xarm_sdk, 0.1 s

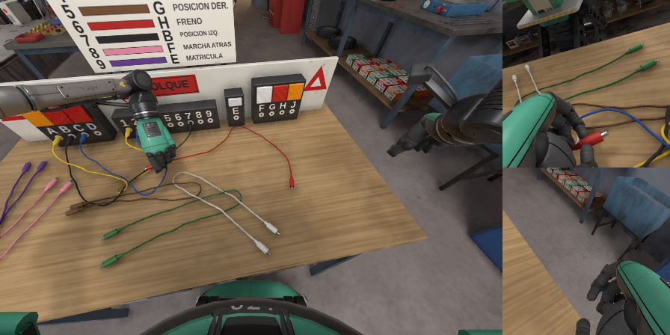R 430 -345 141, 20 16 -97, 64 -77 0, 13, tips 17 27 106, 17 67 107, 6 44 74, -9 40 66, -21 39 59. L 444 274 42, -14 19 -97, 82 58 0, 0, tips 18 -35 106, 19 -56 108, 6 -43 69, -10 -40 61, -21 -40 55. Base. Head 0 46. Camera 128 0 452, 61 0 -79, 0 -100 0
right.set_servo_cartesian([430.2, -345.4, 140.7, 179.8, -14.9, 39.9])
right.set_gripper_position(116)
right.move_thumb(17.1, 27.3, 106.4)
right.move_index(17.4, 67.0, 107.4)
right.move_middle(6.4, 43.8, 74.0)
right.move_ring(-9.5, 40.0, 65.8)
right.move_little(-21.0, 38.8, 59.5)
left.set_servo_cartesian([444.4, 274.4, 42.2, -179.8, -13.4, 125.1])
left.set_gripper_position(0)
left.move_thumb(17.6, -35.3, 105.7)
left.move_index(18.6, -56.0, 107.5)
left.move_middle(6.2, -43.3, 68.7)
left.move_ring(-9.5, -40.2, 61.0)
left.move_little(-20.8, -39.9, 55.1)
base.move(0.0, 0.0, 0.0)
head.move(0.0, 45.8)

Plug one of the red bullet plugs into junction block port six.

right.set_servo_cartesian([430.2, -345.4, 140.6, 179.8, -14.9, 39.9])
right.set_gripper_position(114)
right.move_index(17.6, 67.3, 107.2)
right.move_middle(6.4, 43.9, 73.7)
right.move_little(-21.2, 39.2, 59.2)
left.set_servo_cartesian([443.9, 274.7, 44.7, -179.7, -13.5, 125.1])
left.move_thumb(20.1, -55.0, 93.4)
left.move_index(22.9, -37.3, 94.2)
left.move_middle(6.1, -43.3, 66.8)
left.move_ring(-9.5, -40.2, 59.3)
left.move_little(-20.8, -39.9, 53.4)
base.move(0.1, 0.0, 0.0)
